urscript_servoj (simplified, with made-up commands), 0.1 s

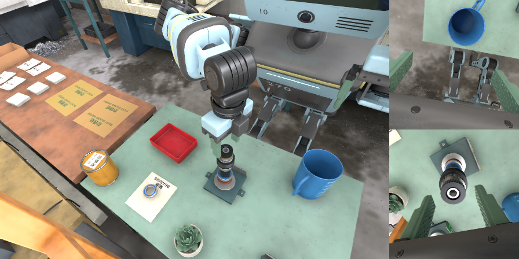R joints 163 14 -105 81 -57 90 165, 546 -39 211, 0 0 -100, -98 20 0, 57. L joints 159 44 -70 114 129 -115 82, 384 200 306, 0 0 -100, 0 -100 0, 110. Torso joints 193. Base. Camera 823 114 625, -49 -45 -74, -59 80 -9
right: servoj([2.8430, 0.2359, -1.8291, 1.4159, -1.0010, 1.5648, 2.8756])
right: rq_move(123)
left: servoj([2.7749, 0.7719, -1.2217, 1.9830, 2.2519, -2.0111, 1.4391])
left: rq_move(0)
set_torso([0.193])
set_base([0.000, 0.000, 0.0000])

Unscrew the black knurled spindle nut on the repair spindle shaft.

right: servoj([2.8411, 0.2358, -1.8272, 1.4157, -1.0041, 1.5664, 2.9209])
